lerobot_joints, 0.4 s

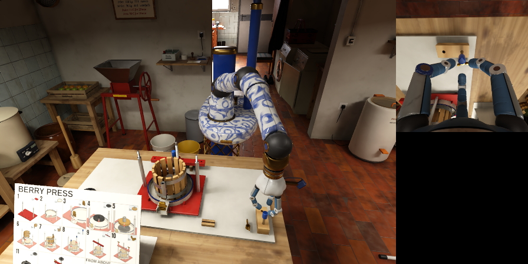R joints -21 60 -8 54 7 67 45, 651 190 934, 0 0 -100, 86 -51 0, 30, tips 0 -23 146, 20 12 147, -20 11 146. Torso joints 580. Base. Camera 1187 55 1545, -84 -14 -52, -15 99 -3
{"j1.pos": -21.2, "j2.pos": 59.8, "j3.pos": -7.6, "j4.pos": 53.6, "j5.pos": 6.9, "j6.pos": 66.9, "j7.pos": 45.3, "grip.pos": 21, "thumb_x.pos": 0.0, "thumb_y.pos": -22.8, "thumb_z.pos": 146.5, "index_x.pos": 19.8, "index_y.pos": 11.6, "index_z.pos": 146.9, "middle_x.pos": -19.5, "middle_y.pos": 11.5, "middle_z.pos": 146.4, "t1.pos": 580.4, "forward.pos": 0.0, "left.pos": 0.0, "turn_left.pos": 0.0}

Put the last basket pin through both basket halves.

{"j1.pos": -21.1, "j2.pos": 60.5, "j3.pos": -7.4, "j4.pos": 54.2, "j5.pos": 7.0, "j6.pos": 65.3, "j7.pos": 45.0, "grip.pos": 21, "thumb_x.pos": 0.0, "thumb_y.pos": -22.9, "thumb_z.pos": 146.4, "index_x.pos": 20.0, "index_y.pos": 11.8, "index_z.pos": 147.0, "middle_x.pos": -19.7, "middle_y.pos": 11.5, "middle_z.pos": 146.3, "t1.pos": 580.4, "forward.pos": 0.2, "left.pos": 0.0, "turn_left.pos": 0.0}
